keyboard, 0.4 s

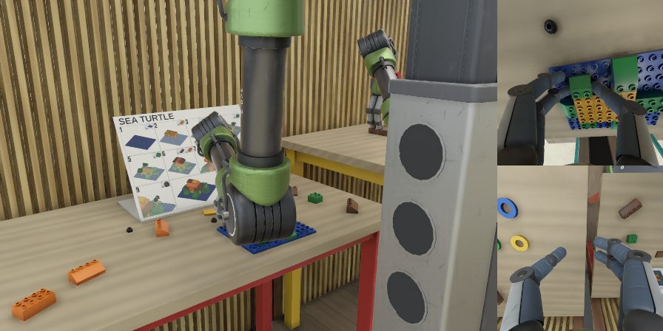R 400 217 1224, 0 100 -1, -76 0 -65, 41, tips 0 -30 145, 12 29 147, -12 29 147. L -30 408 959, -5 100 -3, 94 5 34, 33, tips 0 25 145, 12 -30 147, -12 -19 147. Base. Camera 438, 0 27 96, 100 1 0

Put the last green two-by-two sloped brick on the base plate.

L> r18 i1 l2 z5 thumb 0 4 1 middle 0 -2 0
